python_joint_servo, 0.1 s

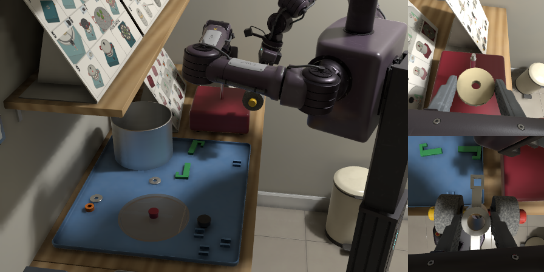R joints 137 48 -122 135 -59 12 -30, 399 -120 277, 23 20 -95, 46 -88 -7, 41. L joints 95 16 -95 88 -39 -2 -81, 561 -167 281, 31 -67 -68, -91 -42 1, 55. Torso joints 825. Base. Camera -269 1296 1008, 45 -72 -52, -85 -53 1
right.servo_j([2.393, 0.832, -2.128, 2.364, -1.022, 0.205, -0.518])
right.gripper.move(0.041)
left.servo_j([1.665, 0.282, -1.662, 1.544, -0.688, -0.027, -1.416])
left.gripper.move(0.055)
torso.move(0.825)
base.move(0.000, 0.000, 0.000)

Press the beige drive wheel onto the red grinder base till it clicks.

right.servo_j([2.399, 0.834, -2.122, 2.368, -1.024, 0.211, -0.514])
right.gripper.move(0.031)
left.servo_j([1.662, 0.240, -1.657, 1.501, -0.684, -0.046, -1.398])
left.gripper.move(0.045)
